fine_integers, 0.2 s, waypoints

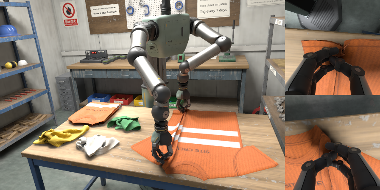R 569 -546 830, 1 -1 -100, -84 -54 0, 0, tips 0 2 139, 23 -6 139, 0 15 148, -23 -4 140. L 248 -61 825, 0 -1 -100, 84 55 0, 0, tips 0 2 140, 23 5 140, 0 -13 147, -23 1 142. Base. Camera 1222 -1102 1449, -77 55 -33, 61 79 -8
56853,-54602,83048,27522,-15019,237,0,0,152,13902,2303,-647,13933,0,1495,14781,-2303,-431,14031,24769,-6103,82539,14915,27622,-86,0,0,188,14024,2303,455,14012,0,-1322,14688,-2303,57,14194,0,0,0

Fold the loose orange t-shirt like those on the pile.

58294,-53561,84920,27550,-14791,647,0,0,1920,12573,2303,-731,13935,0,-1025,13766,-2303,-764,13857,25566,-5467,83531,14720,27655,-107,0,0,-1849,12627,2303,614,13952,0,823,13821,-2303,723,13912,-2,14,2
